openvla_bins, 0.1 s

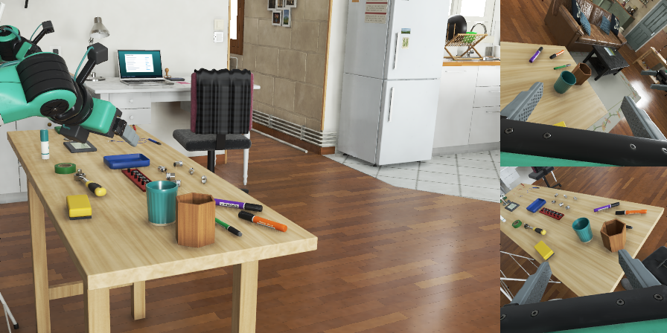R -253 -60 1032, 18 27 95, 94 24 -25, 94. L -450 -221 1444, 83 46 -31, -25 -20 -95, 110. Camera 491, 4 -97 -25

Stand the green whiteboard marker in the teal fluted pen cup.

141 125 141 126 116 123 193 129 128 128 128 128 128 255
